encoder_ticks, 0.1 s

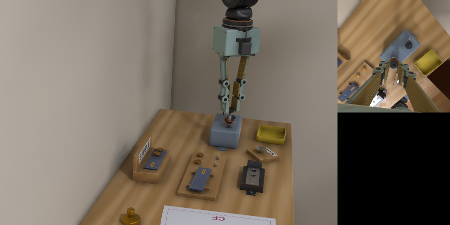R joints 41 31 119 0 30 -168, 513 -426 988, 0 0 -100, -80 -60 0, 24. Torso joints 150. Camera 417 1122 1507, 17 -92 -34, -98 -20 5
2519,2400,3406,2046,2387,139,24,150

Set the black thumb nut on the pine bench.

2518,2389,3401,2046,2402,143,15,150
